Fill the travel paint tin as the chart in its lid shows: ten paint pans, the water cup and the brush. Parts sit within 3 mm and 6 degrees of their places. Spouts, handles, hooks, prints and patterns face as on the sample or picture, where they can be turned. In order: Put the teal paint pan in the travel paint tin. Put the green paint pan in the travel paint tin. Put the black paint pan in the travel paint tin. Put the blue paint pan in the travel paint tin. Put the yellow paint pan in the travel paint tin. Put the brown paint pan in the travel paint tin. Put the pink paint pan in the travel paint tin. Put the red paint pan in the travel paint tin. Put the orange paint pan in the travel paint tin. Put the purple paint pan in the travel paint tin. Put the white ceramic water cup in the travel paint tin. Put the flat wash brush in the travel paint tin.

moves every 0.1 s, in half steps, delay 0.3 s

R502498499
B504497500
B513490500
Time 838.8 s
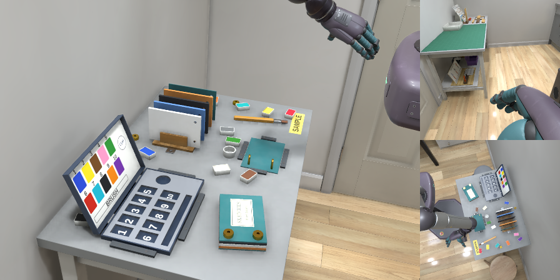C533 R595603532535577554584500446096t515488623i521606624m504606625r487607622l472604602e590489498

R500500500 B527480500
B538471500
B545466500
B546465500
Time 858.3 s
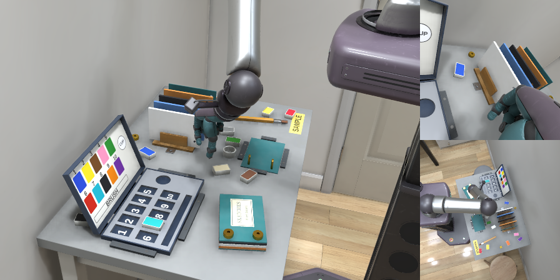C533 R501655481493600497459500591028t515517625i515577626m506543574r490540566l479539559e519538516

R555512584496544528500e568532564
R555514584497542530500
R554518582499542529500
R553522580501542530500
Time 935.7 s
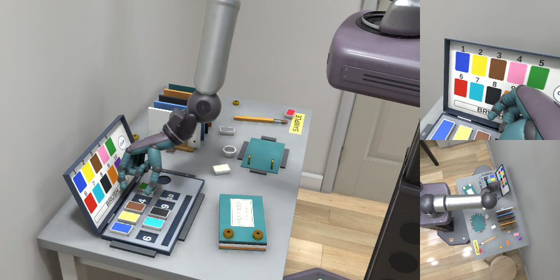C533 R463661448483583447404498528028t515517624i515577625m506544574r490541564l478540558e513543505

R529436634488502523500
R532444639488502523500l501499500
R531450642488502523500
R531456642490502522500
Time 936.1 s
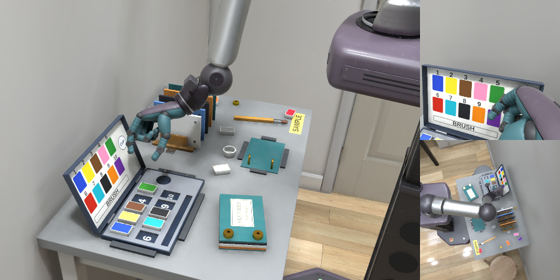C533 R466648465475579444405491530028t515517624i515577625m506544574r490540566l478540559e524534520

R529462643492502521500
R528468644494502517500
R528472644497502511500
R526476645502504503500
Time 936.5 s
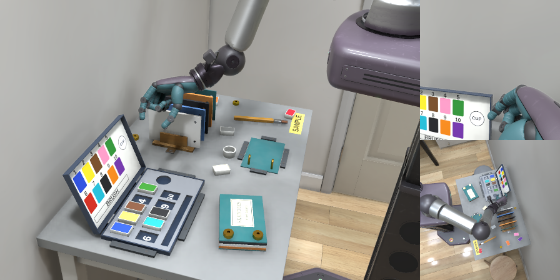C533 R470640488464572440407481533028t515517624i515577625m506544574r490540566l479539559e544533538

R526482645505506497500
R524486646509508492500e523466503
R523494644512510486500e512464497
R522502645517510481500e500468493
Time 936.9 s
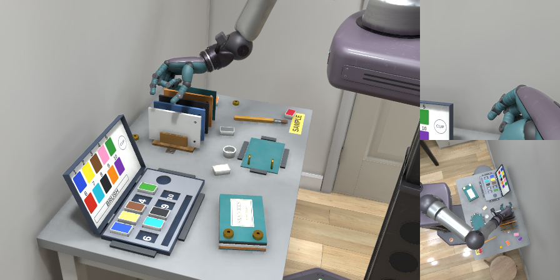C533 R474635511459569440409476534028t515517624i515577625m506544574r490540566l479539559e556530544

R519512642518512475500e486474488
R517524641520510472500e473488486
R516536637521510469500
R516550632521510469500
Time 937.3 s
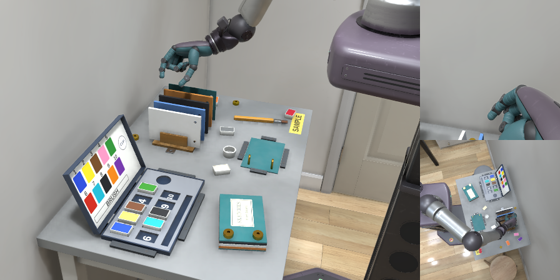C533 R477635535462576447409481538028t515517624i515577625m506544574r490540566l479539559e559525544

R514562622520508472500
R513576604518508475500
R511586584515506479500
R508598560511504484500
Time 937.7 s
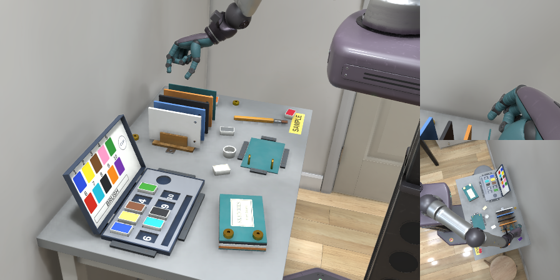C533 R480642558473586457409492541028t515517624i515577625m506544574r490540566l479539559e554524541

R506602541507502489500e480602498
R504590523506502494500
R503570510
R501542502
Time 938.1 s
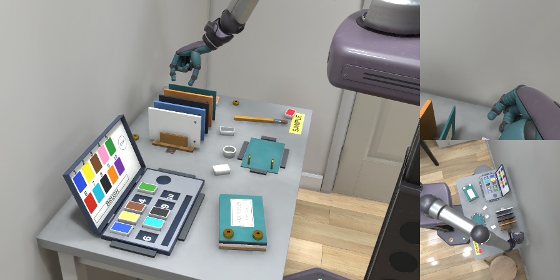C533 R482656572482592465410499543028t515517624i515577625m506544574r490540566l479539559e547535540

hold
hold
hold
hold
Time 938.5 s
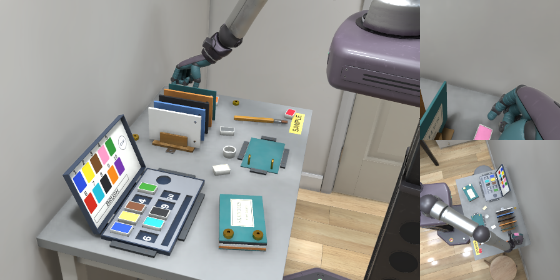C533 R483667574483593466410500544028t515517624i515577625m506544574r490540566l479539559e546548540

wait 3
R502498496
hold
hold
R501498497
hold
hold
R499512498499500498500t500496500i500504500
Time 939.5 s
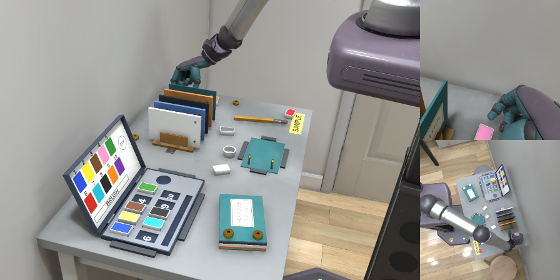C533 R482668574483593467410499544028t515517624i515577625m506544574r490540566l479539559e546549540

R499524498
R499534498i500503500
R500534500
R502524499
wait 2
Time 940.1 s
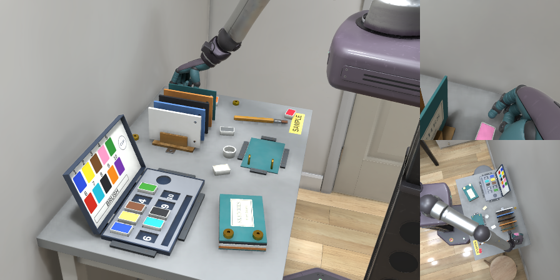C533 R482671574484593466410500544033t515514624i515580625m506544574r490540566l479539559e545552539

hold
Rt500506500i500495500
hold
Ri500495500
Rt500504500i500495500
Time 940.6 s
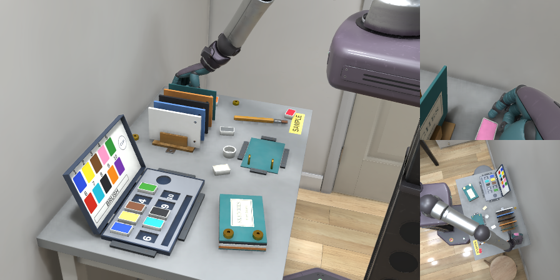C533 R482674574484593466410500544034t515514624i515580625m506544574r490540566l479539559e545556538

Rt500504500i500495500
Rt499500500i500499500
Rt500503499i501496499m500500499r500500499
Rt500504499m500500497r500500497l500501498
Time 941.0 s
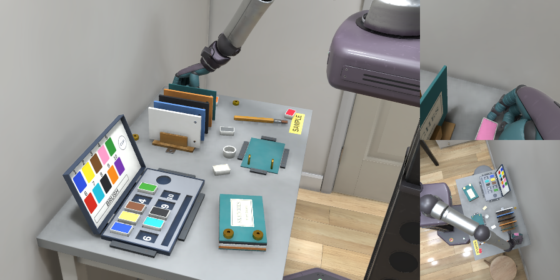C533 R482674574484593466410500544025t515519625i515574626m506544574r490540566l479539559e545556538

R502496499t500505499i500495499l500500498
R502484499m500500497r500500497l500500497
R501468497m500500497r500501498l500500498
R501440495t501505500l500501498
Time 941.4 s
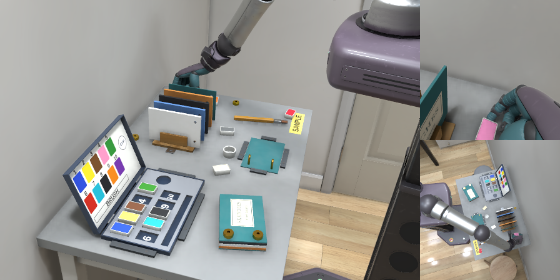C533 R482674574484593466410500544024t515519624i516573625m506544572r490540564l479539558e545556538

R501416490r500501498
R499392479500498500500e502390503
R497378467e507372496
R494374448500496500500e507368489
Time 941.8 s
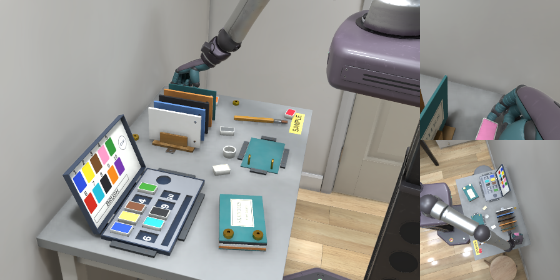C533 R482668573484593466410500544024t515520624i515573625m506544569r490541562l479540556e545552539

R493382430e507372480
R490396408500494500500e504382472
R487410392499494498500e508394470
R486424378499492498500e508410470
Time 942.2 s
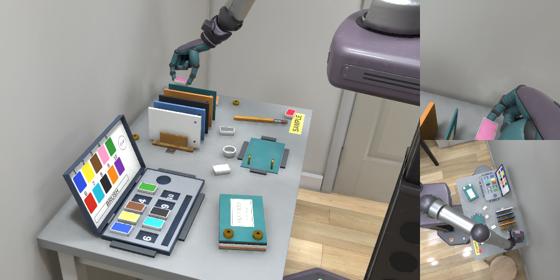C533 R481650568484593466410500543024t515520625i515573625m506544569r491541561l479540555e546532539

R485438369499492498500e511424472
R485454362500492500500e510440478
R482468357
R483482354500494500500
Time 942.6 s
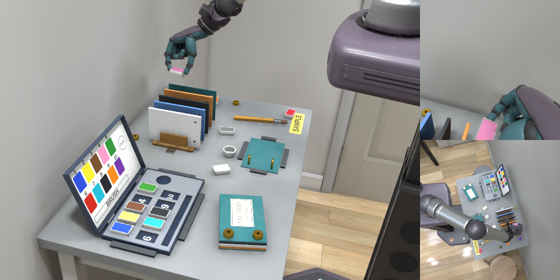C533 R479636552485593466409500540024t515520625i515573625m506544569r491541561l479540555e548514535

R482492352498494501500
R482504352498492501500
R480512353500492500500
R481520355500494500500
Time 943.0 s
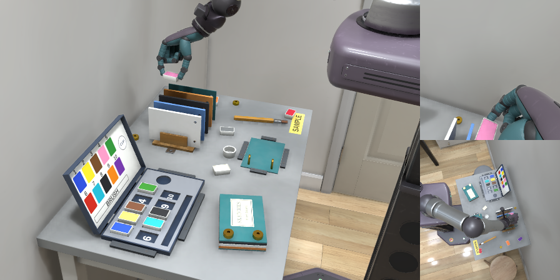C533 R476631529486593466407500537024t516520625i515573625m506544569r491541561l479540555e549506531

R481526358500494500500e399502397
R482534360e402514393
R483540361500496500500
R481544362500496500500t499505499m500500499
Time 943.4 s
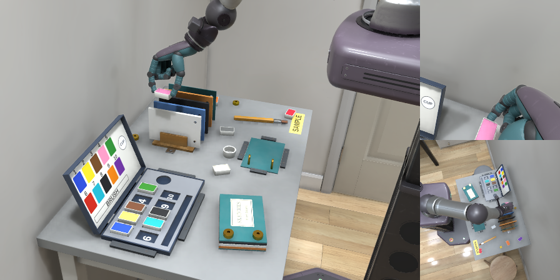C533 R473633506488593464406500533024t516520625i515573625m506544569r491541561l479540555e537503521

R483548366502494499500
R484554368
R484560372500494500500
R486570378
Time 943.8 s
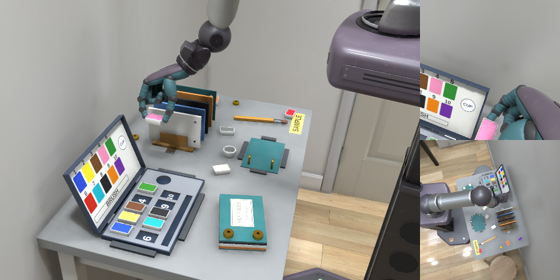C533 R469639483489593464405500531024t515520625i515573625m506544568r491541561l479540555e522506504

R488578393500496500500
R491586415
R494590439501498502500
R496584463
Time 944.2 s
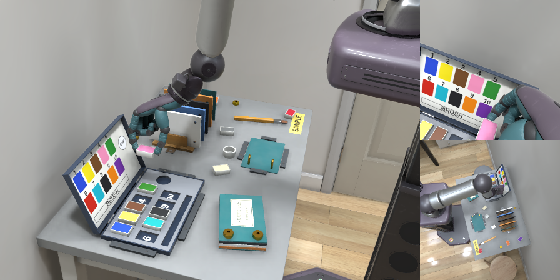C533 R466649463490593464404501528024t514520624i515573625m506544568r491541561l479540555e511514488

R500572481
R500552493
R502536499
R503520501500500500500
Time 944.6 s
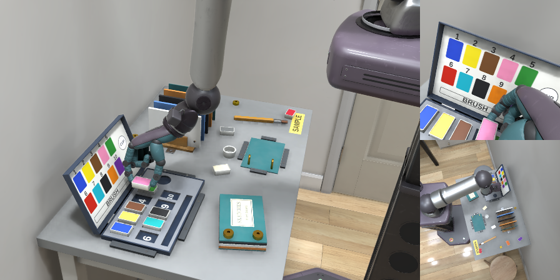C533 R465664453490593464404501527024t514520624i515573625m506544568r491541561l479540555e505528478

hold
hold
Rt502504499
hold
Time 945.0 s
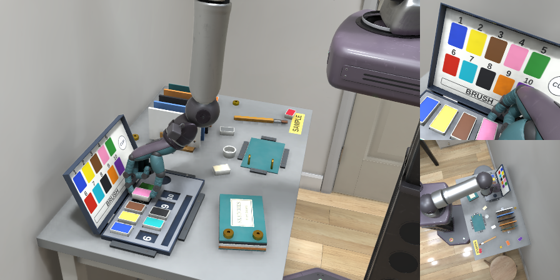C533 R465670452490593464404500527024t514520624i515573625m506544568r491541561l479540555e504536478

hold
hold
Rt500505500
R502498503
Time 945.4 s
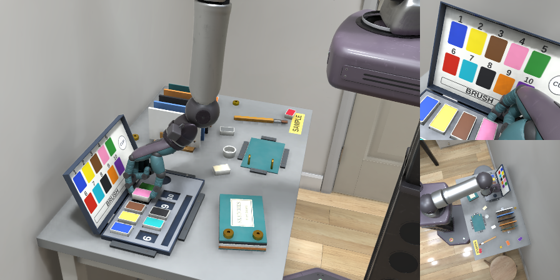C533 R465670453490593464404501527024t516520624i515573625m506544568r491541561l479540555e504536478

hold
hold
hold
hold
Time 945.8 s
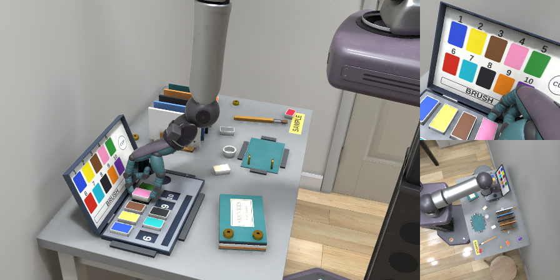C533 R465670453490593464404501527024t516520625i515573625m506544568r491541561l479540555e504536478

R500498500500498500500
R498500501499496498500t499505499
R496502500
R497504502
R498506501499498498500
R501508502
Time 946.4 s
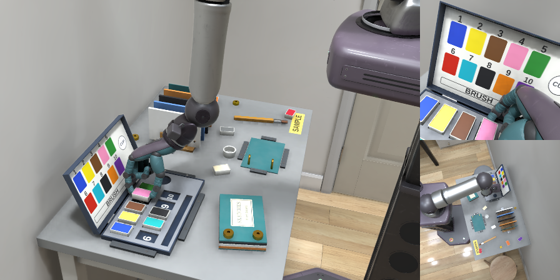C533 R465670453491593464404501526024t516520625i515573625m506544568r491541561l479540555e504536478

hold
R501504502
hold
R503502501
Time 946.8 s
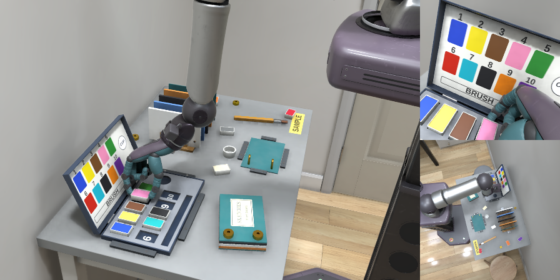C533 R464671453493593463403502525024t515520624i515573625m506544568r491541561l479540555e504537479

hold
hold
R504498500500502500500
R504494500499504498500
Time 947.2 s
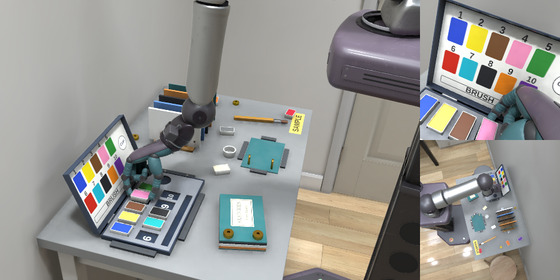C533 R464672453493593463403502525024t515520624i515573625m506544568r491541561l479540555e504538479

R506492499
R506492499499504498500
hold
hold
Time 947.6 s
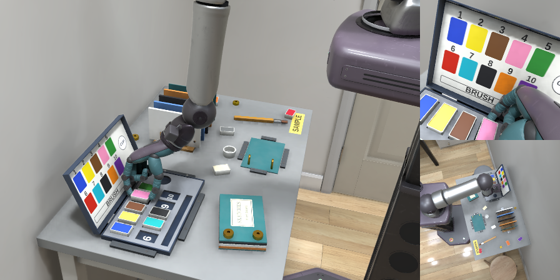C533 R464672453492593463403502526024t515520624i515573625m506544568r491541561l479540555e504538479

hold
R503500501
R502502499499502503500
R502504499
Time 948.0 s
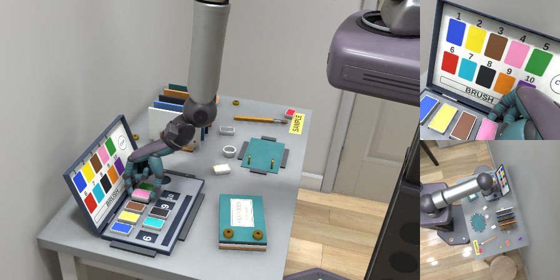C533 R465671453492593463404503527024t515520624i515573625m506544568r491541561l479540555e504537479

R502504499
R503504501
hold
hold
R501500502
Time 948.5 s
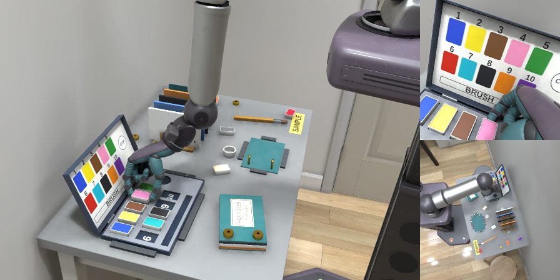C533 R465671452491592463404502528024t515520624i515573625m506544568r491541561l479540555e504538478

hold
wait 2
Rt501503500i501497500
Rt500501500i500499500
Rt500499500i500501500
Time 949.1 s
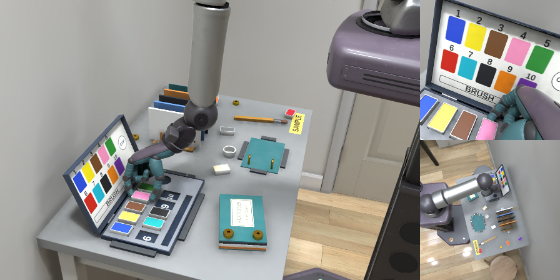C533 R465672453491592463404502528024t515520624i515573625m506544568r491541561l479540555e504538479

Rt500498500i500502500
Rt500498500i500502500
hold
R503496501m500500502r500500502l500500501
R503484501m500500504l500500502
R504468502m500500505r500499504e501472495
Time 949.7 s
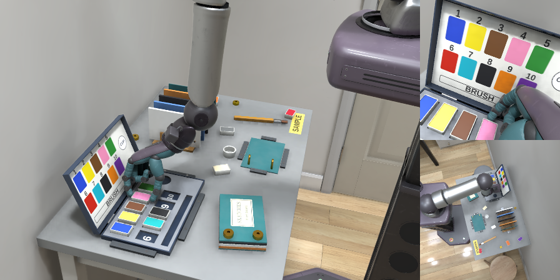C533 R465672453491592463404502528027t515518624i515575625m506544568r491541561l479540555e504538478

R507448508500502500500m500500504l500500502
R515434517500506500500l500500502
R529424536500514500500r499500502
R545422557500522500500m500500501l501499502
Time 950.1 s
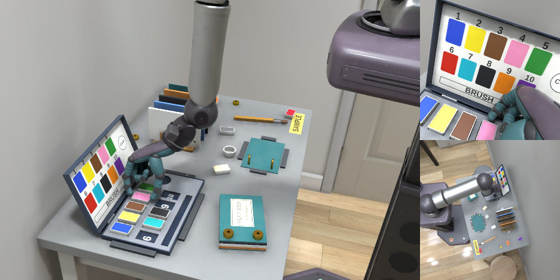C533 R464670453491592463404502528028t515517625i515576625m506543571r491541563l478540557e504537478

R563426579500532500500l500499501
R576432597500538500500
R585440608500542500500
R588448613500544500500
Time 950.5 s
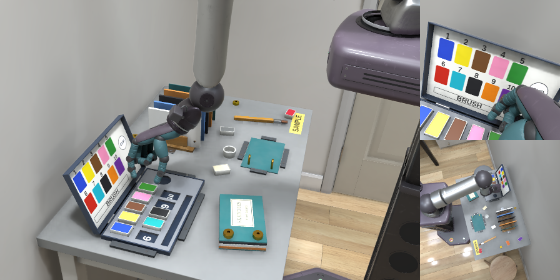C533 R468659457489592464406502534028t515517625i515576625m506543574r490540566l478540559e506526480

R591456613500544500500l501500500
R590462616500544500500e532468553
R590466616500546500500e533474555
R591472618500546500500
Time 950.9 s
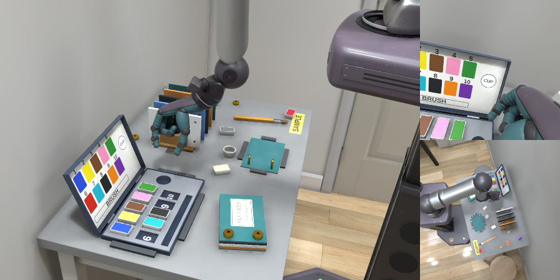C533 R480649473481592467416502554028t515517625i515576625m506543574r490540566l478539560e510515487

R593476617501546502500
R594482619501546502500
R596488618500546500500
R597494617500548500500
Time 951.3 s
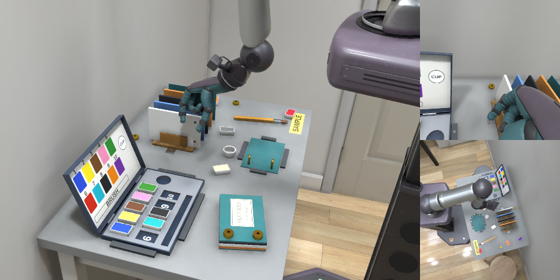C533 R493644492473592473432502573028t515517625i515576625m506543574r490540566l479539560e516511496

R600500613500548500500
R602506612501548502500
R604510608501548502500
R606514604500550504500e545528568
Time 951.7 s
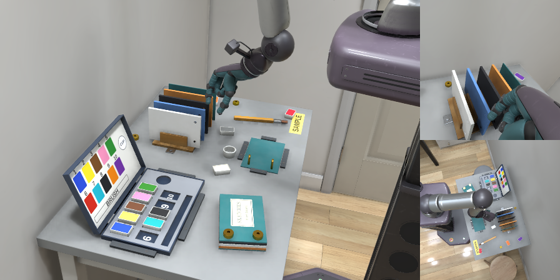C533 R508641511467592480452502588028t515517625i515576625m506543574r490540566l479539560e522510508

R609518600500550504500e554534570
R613524596501550506500e554538570
R617530591501550506500
R620534584502550508500
